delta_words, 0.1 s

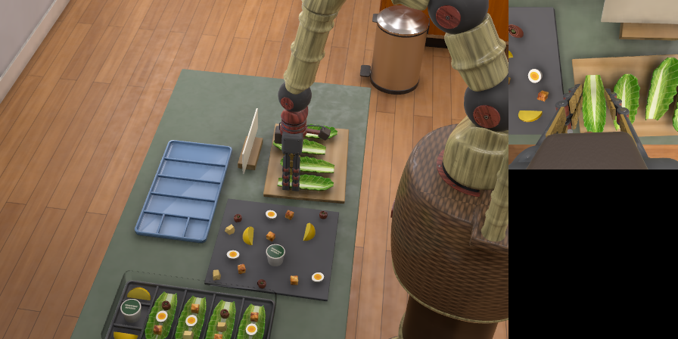R 93 1411 1460, 0 100 0, 13 0 99, 47. Base. Camera 2316, 0 69 73, 100 1 0

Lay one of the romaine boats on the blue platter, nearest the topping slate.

R left 1 up 5 away 1 tipaway 0 close 4
